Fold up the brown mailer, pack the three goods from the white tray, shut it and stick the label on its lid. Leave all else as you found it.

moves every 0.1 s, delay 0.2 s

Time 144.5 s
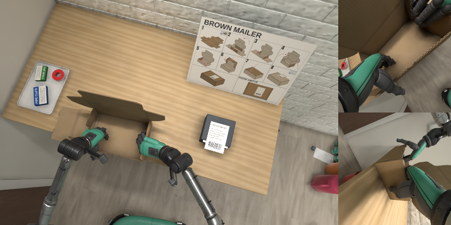C575 R479746288488579561401486498003t518540624i520559623m505558624r487557621l473559609e545712187 L430745280489596473464471411085t515505624i521406627m504403625r488402621l472402606e390719200

Li499489497
Lm499494501
hold
Rt502537479i500485494m500493497
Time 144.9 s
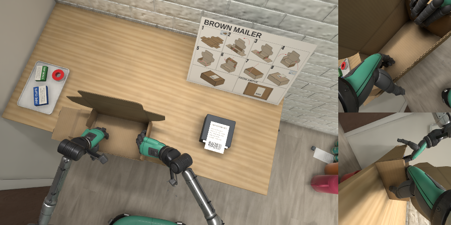C575 R479746288488578562401487498003t519540624i520559623m505558624r487557621l473559609e545712187 L430745280489596473464471411087t515505624i520402625m504403625r488402621l472402606e390719200

R504517496505495505500t501532483i500487495m500494497r501497499
R504517496506494505500t500529486i500489497m500495498 Li501497499m499492500
R504517496507494504500t499527487i500491497m500496498r500498499 Li501498499
R504518496506495504500t498525488i500492497 Li501499500m499491500
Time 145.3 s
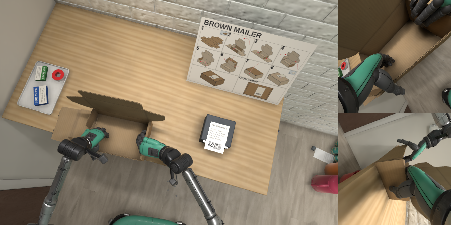C575 R479746288487577563401486497004t520540624i520559623m505558624r488557621l473559609e545713187 L430745280489596474464471411088t515505624i520398624m504404626r488402621l472402606e390719201

R503518496505495504500t497524490i500492498m499497499 Li501500500
R503518495505495504500t497523490i500493498 Lm499490500
R504518495505495504500t497522491 Li501501501
R504519496505495504500m500498499l500501500 Li501502501m499489500
